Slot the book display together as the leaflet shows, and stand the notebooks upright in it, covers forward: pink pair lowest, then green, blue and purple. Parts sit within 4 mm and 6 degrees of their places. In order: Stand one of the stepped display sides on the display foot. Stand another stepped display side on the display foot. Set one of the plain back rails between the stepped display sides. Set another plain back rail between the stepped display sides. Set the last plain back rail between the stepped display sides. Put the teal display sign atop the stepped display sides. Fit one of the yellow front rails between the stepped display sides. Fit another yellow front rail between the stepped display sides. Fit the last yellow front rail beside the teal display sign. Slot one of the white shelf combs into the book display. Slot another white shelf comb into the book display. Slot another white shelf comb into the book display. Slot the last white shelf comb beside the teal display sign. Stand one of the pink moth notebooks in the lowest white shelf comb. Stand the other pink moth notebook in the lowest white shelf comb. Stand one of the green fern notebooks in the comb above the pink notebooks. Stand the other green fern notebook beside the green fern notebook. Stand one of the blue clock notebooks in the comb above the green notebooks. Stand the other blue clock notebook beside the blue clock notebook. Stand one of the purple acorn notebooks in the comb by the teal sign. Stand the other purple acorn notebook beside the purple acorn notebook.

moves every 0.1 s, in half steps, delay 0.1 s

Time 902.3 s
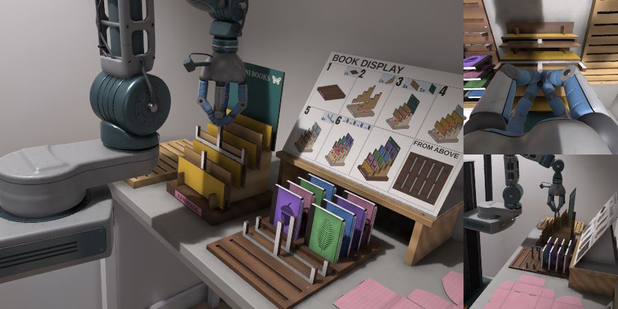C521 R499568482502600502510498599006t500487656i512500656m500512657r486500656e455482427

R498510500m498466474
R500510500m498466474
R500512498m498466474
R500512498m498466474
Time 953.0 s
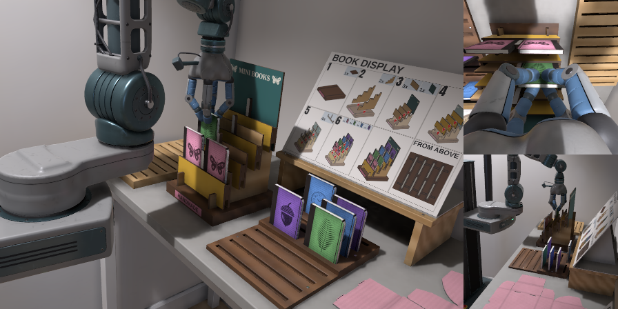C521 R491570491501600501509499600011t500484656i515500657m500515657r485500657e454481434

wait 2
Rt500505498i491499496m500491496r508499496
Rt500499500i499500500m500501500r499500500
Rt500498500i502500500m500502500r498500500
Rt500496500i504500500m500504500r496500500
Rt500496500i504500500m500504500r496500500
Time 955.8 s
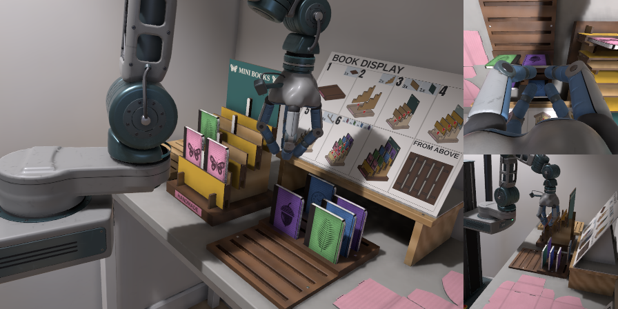C521 R537570440500600501508499600026t500477658i522500658m500523657r477500657e471482418

R567556441
R565556443
R558554450498500498500
R549548461
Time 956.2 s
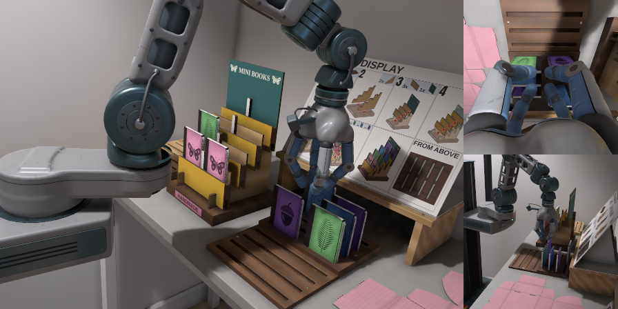C521 R551582428499600501507500600026t500477658i522500658m500523657r477500657e486485415

R533542473
R516538486
R504536496
R500534502
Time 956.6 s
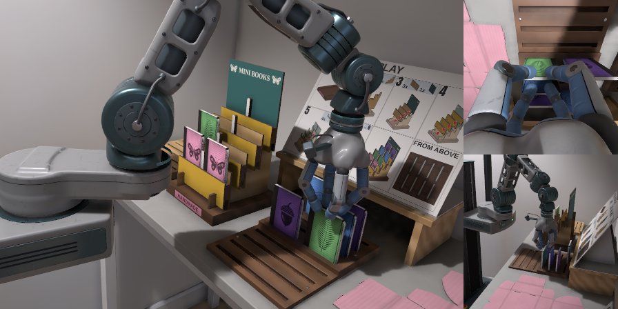C521 R557591423499600500507500600026t500477658i522500658m500523657r477500657e496488414

R500524502
hold
hold
hold
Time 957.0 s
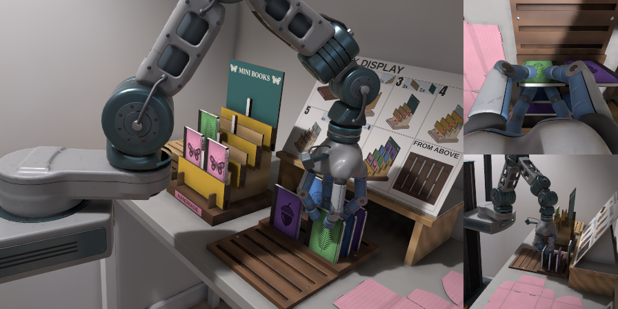C521 R557595423500600500507500600026t500477658i522500658m500523657r477500657e498490414

R500500500t500505500i495500500m500495500r505500500
hold
Rt500505500i495500500m500495500r505500500
Rt500505500i495500500m500495500r505500500
Rt500505500i494500500m500495500r505500500
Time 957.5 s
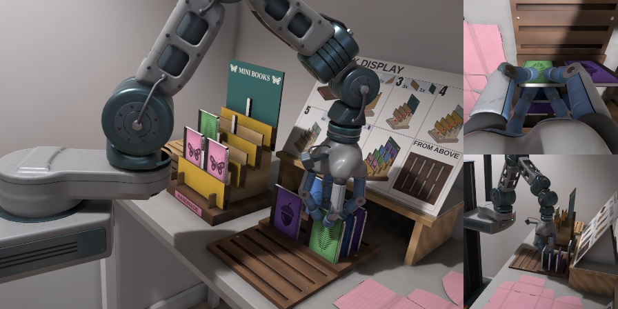C521 R557595423500600500507500600017t500482658i518500658m500518658r482500658e498490414

Rt500502499i496500498m500496498r504500498
Rt500506496i490500494m500489494r510500494
Rt500510493i484500490m500483490r517500490
R500490500t500511494i482500490m500482490r517500490
R500470500
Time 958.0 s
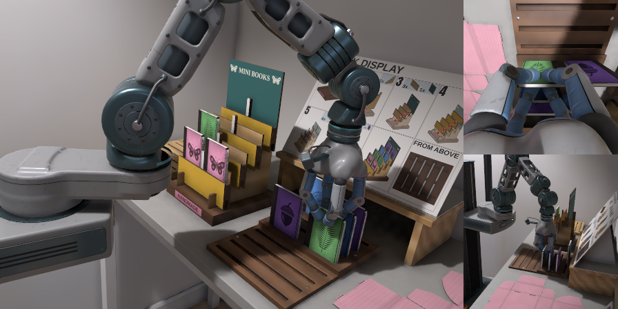C521 R557595423500600500507500600012t500485656i515500657m500515657r485500657e498489414

R496452498
R487442493
R473432493
R456420497
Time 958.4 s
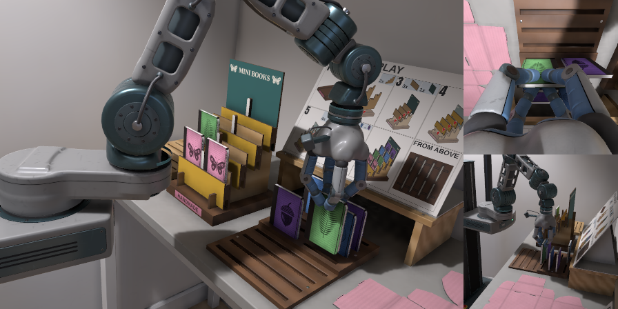C521 R555585422500600500507500600012t500485656i515500657m500515657r485500656e493487413

R442414512
R436418531500500500500
R432428549
R433436563
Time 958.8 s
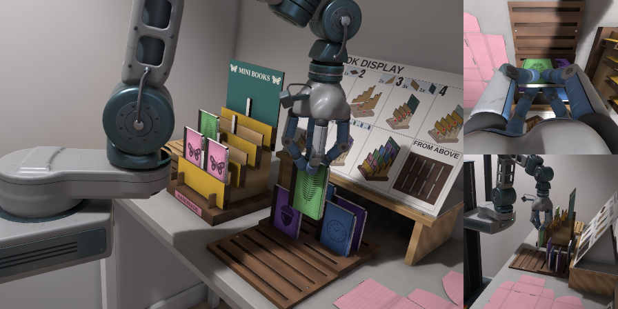C521 R543568426501600500507500600012t500485656i515500657m500515657r485500656e477482412

R432444571500502502500
R433450575
R431452577502500502500
R429454579502500500500
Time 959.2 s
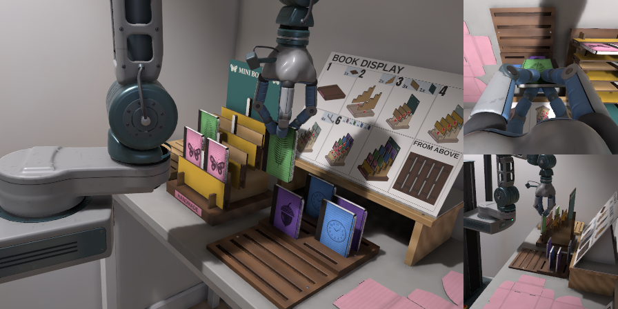C521 R529556440501600500508500600012t500485656i515500657m500515657r485500656e463482414

R429462579
R429474581500502500500
R437492578
R448510573
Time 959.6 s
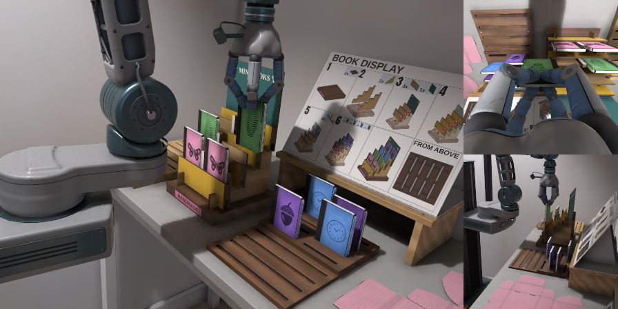C521 R514549457502600500509499600012t500485656i515500657m500515657r485500656e453483416

R463524564502500502500
R474534553
R486534537
R496532520
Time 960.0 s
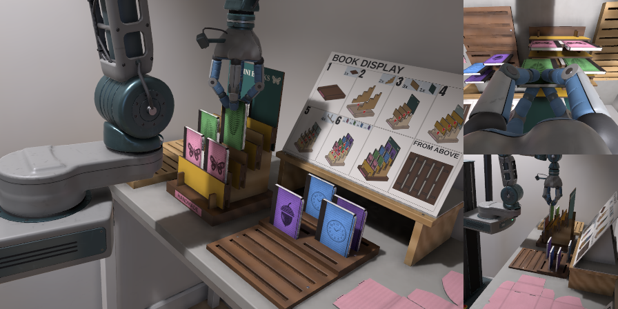C521 R506554469501600500510499600012t500485656i515500657m500515657r485500656e452482420

R501522508
R502510500
hold
hold
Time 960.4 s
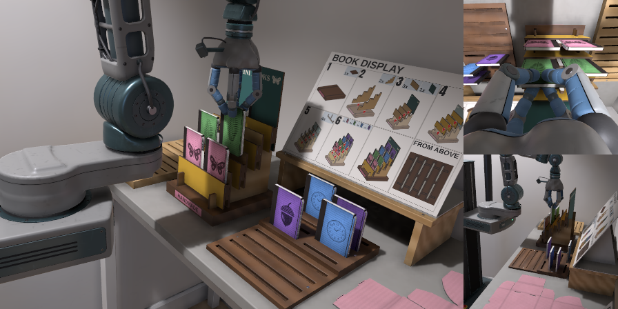C521 R506558471501600501509499600012t500485656i515500657m500515657r485500656e453482422

R502500500
R502502502
R502504504
R503506506
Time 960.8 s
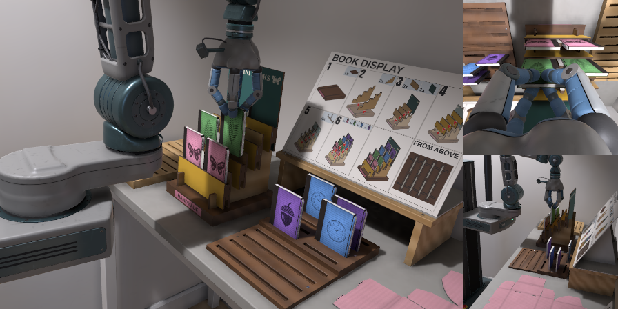C521 R506559471501600501509499600012t500485656i515500657m500515657r485500656e453482422

R503508508
R503510506
R500510504
R500510500
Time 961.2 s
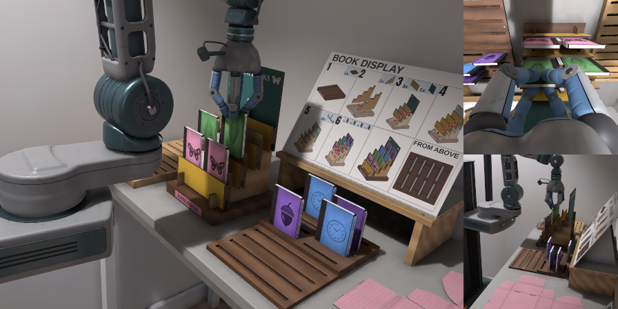C521 R507561473501600501509499600012t500485656i515500657m500515657r485500656e454482424

R500510500
R500512500
R500512500
R500510500
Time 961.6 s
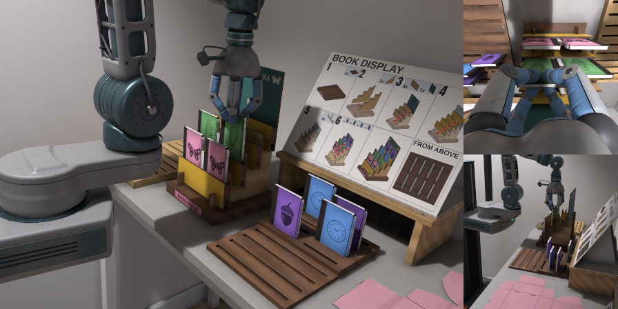C521 R507563473501600501509499600012t500485656i515500657m500515657r485500656e455482424

R500510500
R500512500
R500512500
R500510500t500509496m500482490r515500492
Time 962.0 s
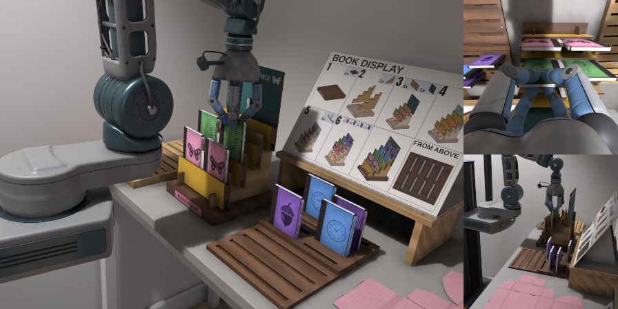C521 R507565473501600501509499600012t500485656i515500657m500515657r485500656e455482425

R498510500
R498512500
R500512500
R500512500
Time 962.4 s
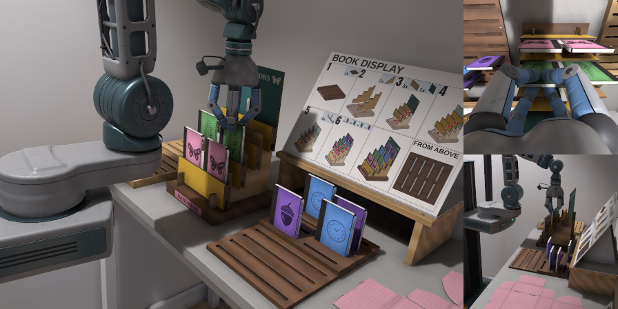C521 R507568473501600501509499600011t500485657i515500657m500515657r485500656e456482425

R500510498
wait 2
R500500500
hold
Rt500507497i487500493m500487493r511500494
Rt500502499i496500498m500495498r504500498
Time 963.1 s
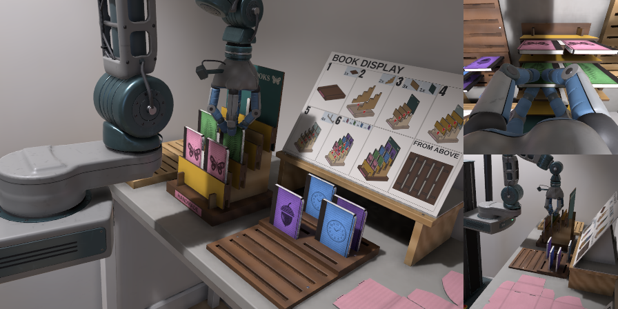C521 R507570473501600501509499600012t500484657i516500657m500516657r484500657e456482425

Rt500499500i501500500m500501500r499500500
Rt500497500i503500500m500503500r497500500
Rt500495500i505500500m500505500r495500500
Rr496500500
hold
Ri502500500m500502500
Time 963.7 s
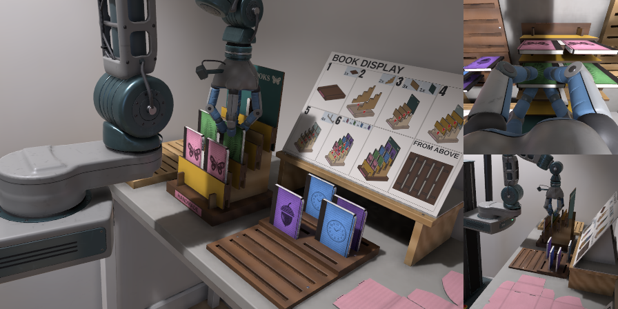C521 R507570473501600501509499600022t500479657i521500657m500520657r479500657e456482425

R500498500t500499500r499500500
R498484498r499500500
R497466492i501500500m500501500
R510452479502500498500e480502484
R530448467504498496500r499500500
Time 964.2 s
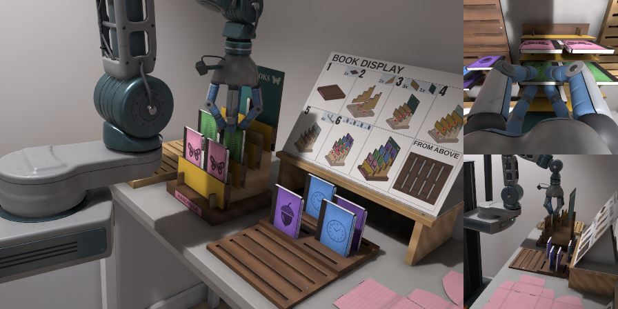C521 R506566472501600501509499600025t500478657i522500657m500522657r478500657e455482424

R551458455505498494500
R570474449505498494500
R584500449502500496500
R593524456502500496500
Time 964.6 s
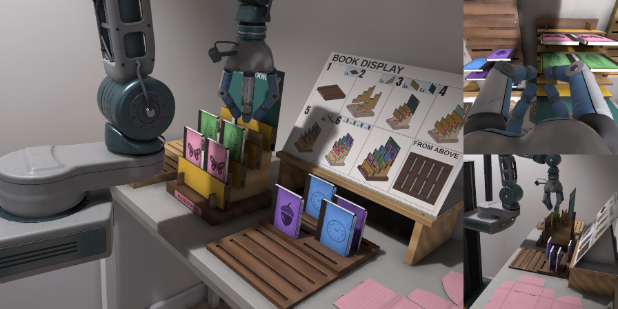C521 R516557464505600505508495600025t500478657i523500657m500522657r477500657e455482420

R596544470
R595556482503500494500
R591566498
R586570507503500494500
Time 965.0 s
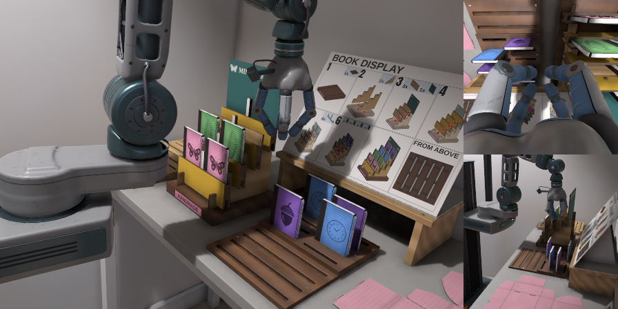C521 R536565457506600506508493599025t500478657i523500657m500522657r477500657e469482423

R581572515503498494500
R575572516503498494500
R563566515
R551558514502500496500
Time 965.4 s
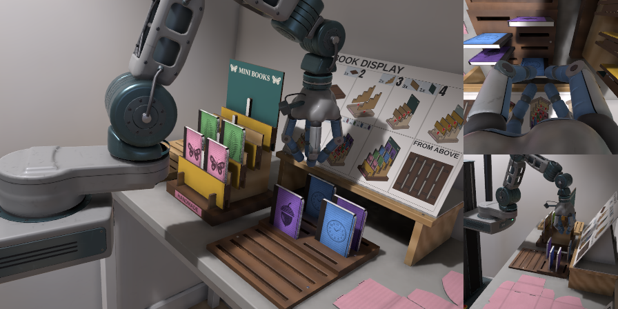C521 R554580459509599508507492599025t500478657i523500657m500522657r477500657e487486428

R531550509
R513544506
R502538502
R500530502
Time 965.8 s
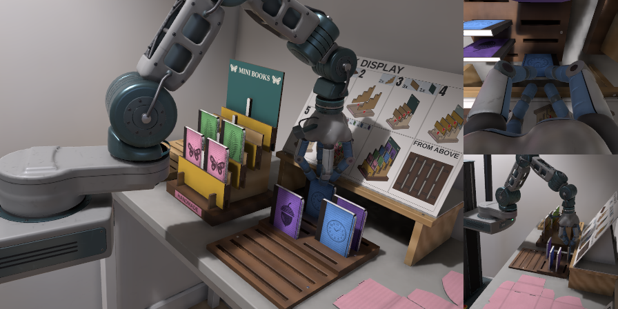C521 R561591461510599509506491599025t500478657i523500657m500522657r477500657e497491431

R500518502
hold
R498500500
hold
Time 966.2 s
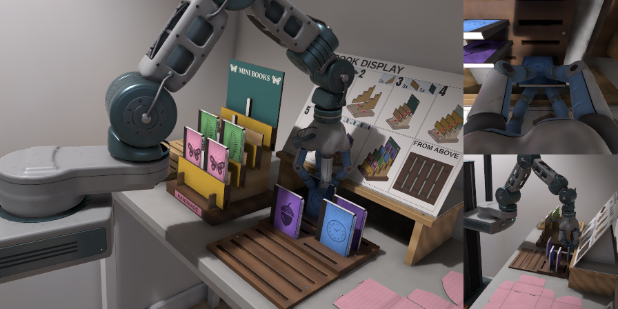C521 R561596461510599509506490599025t500478657i523500657m500522657r477500657e498492432

Rt500504500i496500500m500495500r504500500
hold
Rt500504500i496500500m500495500
Rt500504500i495500500m500495500r504500500
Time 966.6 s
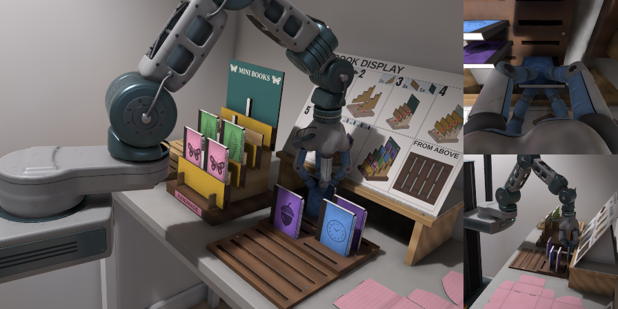C521 R561596461510599509506490599020t500481657i520500657m500519657r480500657e498492432

Rt500504500m500495500r504500500
Rt500499500i501500500m500500499r504500500
Rt500502498i495500497m500495497r504500498
Rt500507496i488500494m500488493r510500494
Rt500512494i482500490m500482490r515500491
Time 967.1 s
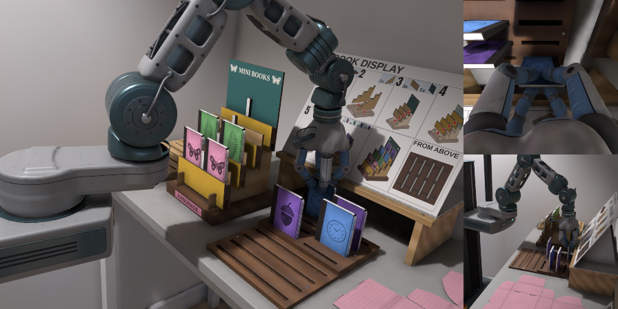C521 R561596461510599509506490599015t500483657i517500657m500517657r483500657e498492432

Ri483500491m500482491r515500492
R500496500
R500478500
R500456500
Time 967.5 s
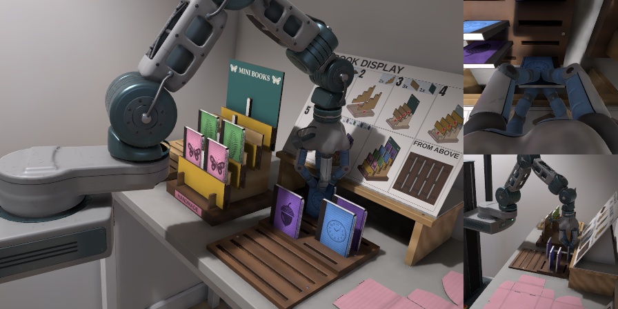C521 R561595461510599509507491599011t500484656i516500656m500515657r485500656e498492432

R494430499
R486414496
R472402495
R460400494500500498500
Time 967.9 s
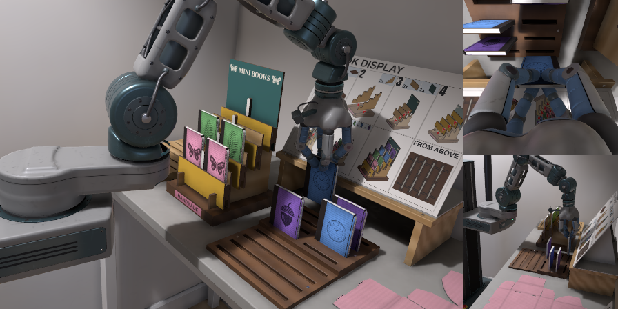C521 R558577460511599509507490599011t500484656i516500656m500515657r485500656e489487428

R450402495
R444406494
R440410497
R434412501498500502500
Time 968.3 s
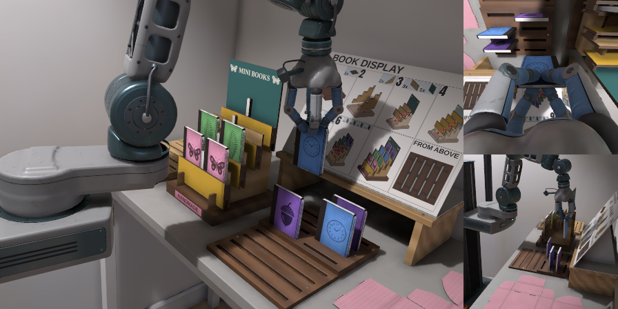C521 R549559459512599509507490599011t500484656i516500656m500515657r485500656e478483424

R427418508
R423426520498500502500
R418438533498500504500
R413450543497500506500
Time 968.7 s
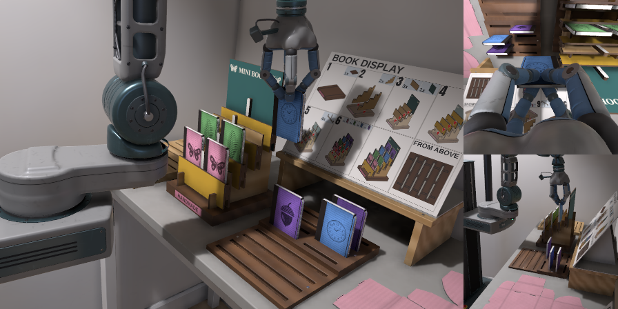C521 R533542461512599508507491599011t500484656i516500656m500515657r485500656e464482421

R410462550497502506500
R409470554
R409478560500500504500
R410486565502500504500
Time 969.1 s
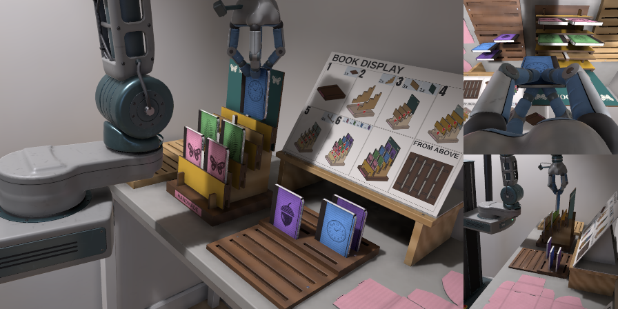C521 R514534472510599507508492599011t500484656i516500656m500515657r485500656e453482423

R424502568
R440516572500500504500
R460532572498500504500e502496538
R481542566498502502500e508496541
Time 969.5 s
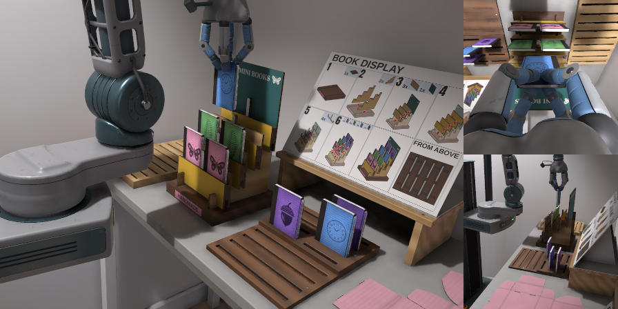C521 R499536487507599507509492599011t500484656i516500656m500515657r485500656e448482427

R494544554
R502542540500500500500
R506536523
R505530513
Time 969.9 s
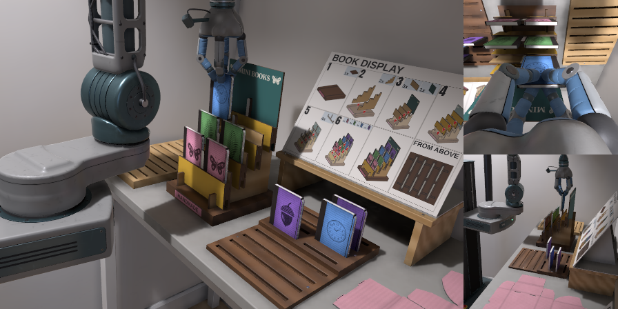C521 R498545497507600506509494599011t500484656i516500656m500515657r485500656e450482435

R504516504
Ri484499491m501484491r514499492
R500500498i484499491m501484491r514499492
Ri484499491m501484491r514499492
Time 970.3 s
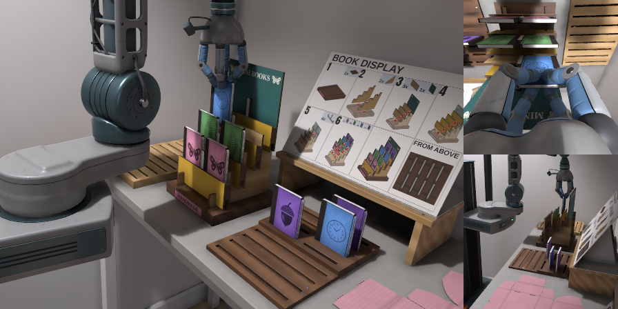C521 R498548498507600506509493599011t500484656i516500656m500515657r485500656e451482436

Ri484499491m501484491r514499492
R504504500i484499491m501484491r514499492
R506506503i484499491m501484491r514499492
R508508503i484499491m502484491r514499492
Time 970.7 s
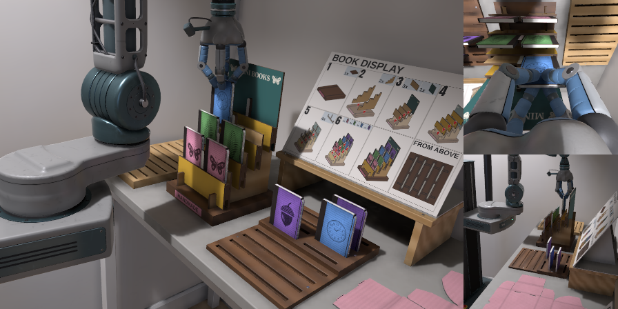C521 R499549498507600506509493599011t500484656i516500656m500515657r485500656e451482436

R508508503i484499491m502484491r514499492
R504510500i484499491m502484491r514499492
R502510500i484499491m502484491r514499492
R502510498i484499491m502484491r514499492
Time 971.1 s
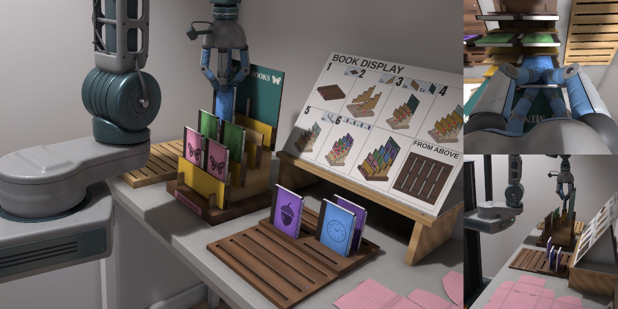C521 R500551498507600506509493599011t500484656i516500656m500515657r485500656e452482437

R502512498i484499491m502484491r514499492
R500512498i484499491m502484491r514499492
R500510500i484499491m502484491r514499492
R500510500i484498491m502484491r514498492
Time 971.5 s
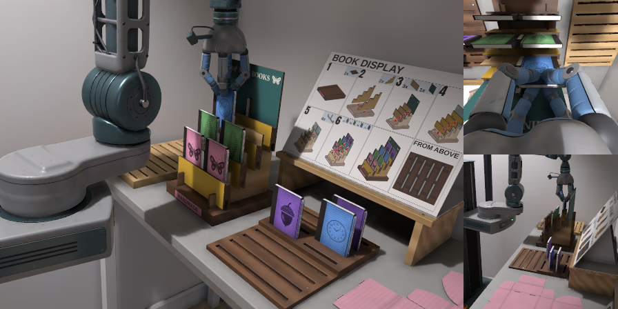C521 R500554498507600506509493599011t500484656i516500656m500515657r485500656e453482437

R500512500i484498491m502484491r514498492
R500512500i484498491m502484491r514498492
R500510500i484498491m502484491r514498492
R500510498i484498491m502484491r514498492
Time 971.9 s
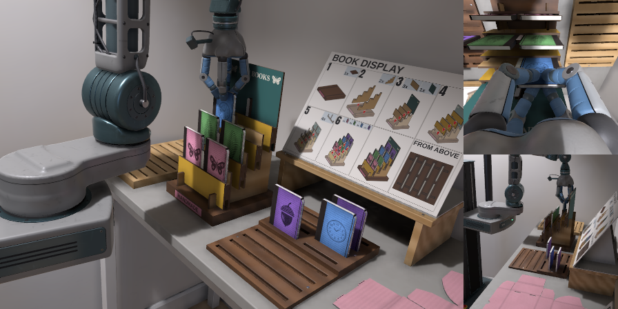C521 R500556498507600506509493599011t500484656i516500656m500515657r485500656e453482437

R500512498i484498491m502484491r514498492
R500512500i484498491m502484491r514498492
R500512500i484498491m502484491r514498492
R500510500i484498491m502484491r514498492
